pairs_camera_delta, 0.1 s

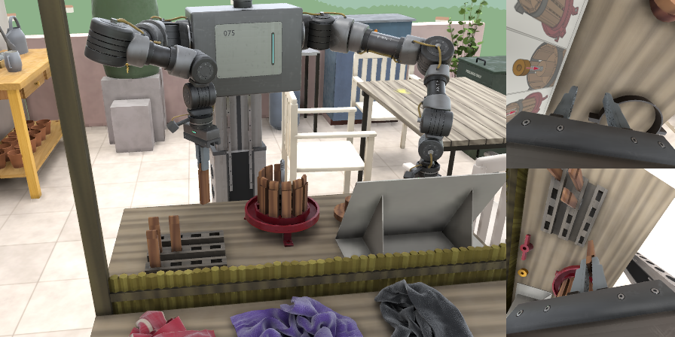R -144 -10 1407, 1 91 41, -69 -29 67, 8. L 536 125 1551, 2 92 40, -34 -37 86, 48. Base. Camera 802, -2 -91 -41

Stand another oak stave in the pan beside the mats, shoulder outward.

R: position x=+43 y=-23 z=+6 rotation rx=-0.2 ry=-8.6 rz=-3.8 grip=-8 | L: position x=+0 y=+0 z=+0 | base forward=+0 left=+0 turn_left=+0.0
